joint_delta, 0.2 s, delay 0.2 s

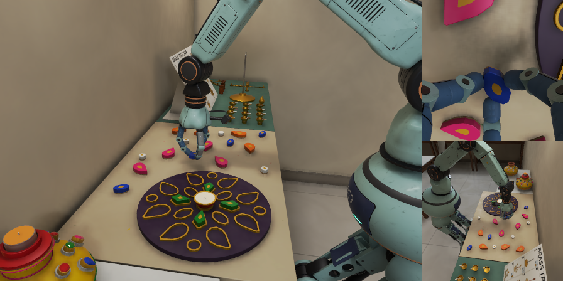R joints 16 39 98 5 35 -78, 478 -149 807, 0 0 -100, 53 85 0, 22, tips 0 -18 146, 18 10 146, -16 8 146. Torso joints 249. Base. Camera 350 611 1209, 10 -90 -43, -99 -12 3

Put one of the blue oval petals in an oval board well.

R425405644488447523485t500509496i486492493m513495494 B500500500
